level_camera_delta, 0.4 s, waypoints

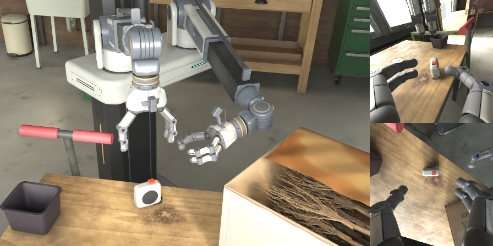R -78 567 866, -1 100 0, 90 1 44, 98, tips 0 -58 145, 12 57 147, -12 57 147. L 12 631 910, -87 20 -45, -41 21 88, 48, tips 0 33 129, 12 -32 131, -12 -32 131. Camera 1665, 1 51 86, 100 -2 0

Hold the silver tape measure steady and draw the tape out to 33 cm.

R500589500t500500500i500500500m500500500 L500590500500500500501t500500500i500500500m500500500
